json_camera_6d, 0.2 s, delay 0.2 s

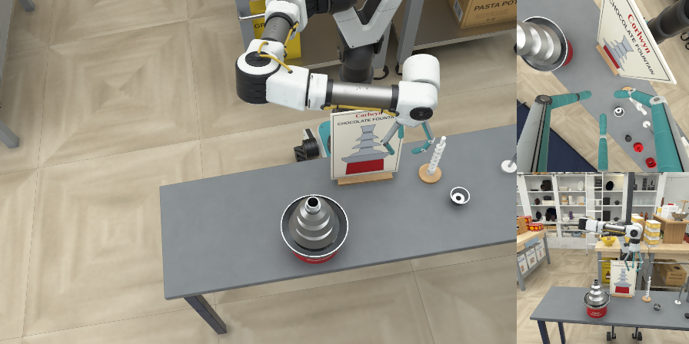R 388 -71 1352, 11 48 87, 87 -48 15, 52, tips 0 -32 199, 28 16 199, -28 17 199. Base. Camera 1519, -11 -47 -87
{"arm": {"position": [0.388, -0.071, 1.352], "rotation": [-0.487, -0.738, 0.468, 0.866, -0.477, 0.150], "gripper": 0.052, "thumb": [0.000, -0.032, 0.199], "index": [0.028, 0.016, 0.199], "middle": [-0.028, 0.017, 0.199]}, "base": [0.000, 0.000, 0.000]}

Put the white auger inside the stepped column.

{"arm": {"position": [0.486, -0.108, 1.393], "rotation": [-0.487, -0.737, 0.469, 0.865, -0.480, 0.145], "gripper": 0.051, "thumb": [0.000, -0.032, 0.199], "index": [0.028, 0.016, 0.199], "middle": [-0.027, 0.017, 0.199]}, "base": [0.000, 0.000, 0.000]}
